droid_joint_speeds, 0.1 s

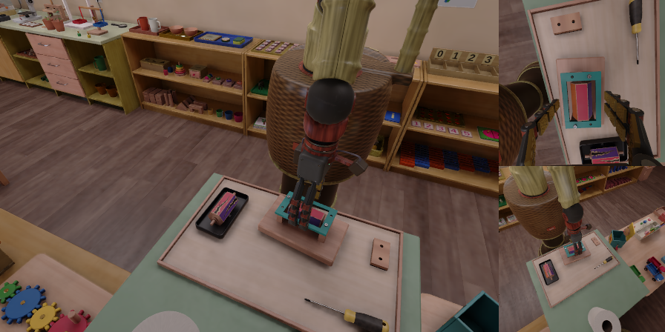R joints -13 -6 74 93 0 19 107, 402 87 808, 0 0 -100, 100 -7 0, 95. Torso joints 263. Camera 853 170 1312, -67 -36 -65, -47 88 0

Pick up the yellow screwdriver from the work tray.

[-0.19, 0.11, -0.20, -0.19, -0.01, 0.30, 0.11, 0.59, 0.000]
